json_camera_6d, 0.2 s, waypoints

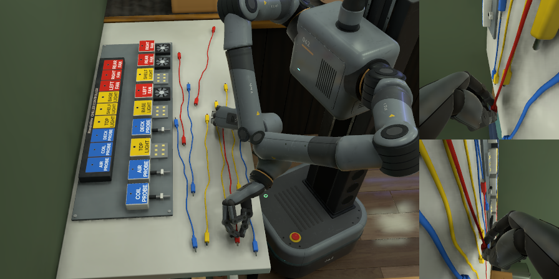R 44 -71 1429, -8 -18 98, -98 -15 -11, 0, tips 16 40 123, 25 63 125, 6 49 123, -13 40 63. L 74 243 1141, 1 100 -9, 97 2 25, 3, tips 16 -36 124, 25 -60 125, 6 -52 123, -13 -41 60. Base. Camera 1040, 0 -67 -74
{"right": {"position": [0.044, -0.071, 1.429], "rotation": [-0.164, 0.972, 0.167, -0.983, -0.147, -0.109], "gripper": 0.000, "thumb": [0.016, 0.040, 0.123], "index": [0.025, 0.063, 0.125], "middle": [0.006, 0.049, 0.123], "ring": [-0.013, 0.040, 0.063]}, "left": {"position": [0.074, 0.243, 1.141], "rotation": [-0.247, 0.088, 0.965, 0.969, 0.015, 0.247], "gripper": 0.003, "thumb": [0.016, -0.036, 0.124], "index": [0.025, -0.060, 0.125], "middle": [0.006, -0.052, 0.123], "ring": [-0.013, -0.041, 0.060]}, "base": [0.000, 0.000, 0.000]}

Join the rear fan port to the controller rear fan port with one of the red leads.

{"right": {"position": [0.044, -0.082, 1.418], "rotation": [-0.162, 0.972, 0.169, -0.983, -0.146, -0.108], "gripper": 0.000, "thumb": [0.018, 0.048, 0.120], "index": [0.024, 0.056, 0.123], "middle": [0.006, 0.047, 0.122], "ring": [-0.013, 0.040, 0.060]}, "left": {"position": [0.074, 0.233, 1.130], "rotation": [-0.248, 0.088, 0.965, 0.969, 0.015, 0.247], "gripper": 0.000, "thumb": [0.018, -0.042, 0.122], "index": [0.024, -0.053, 0.123], "middle": [0.006, -0.053, 0.123], "ring": [-0.013, -0.041, 0.058]}, "base": [0.000, 0.000, 0.000]}
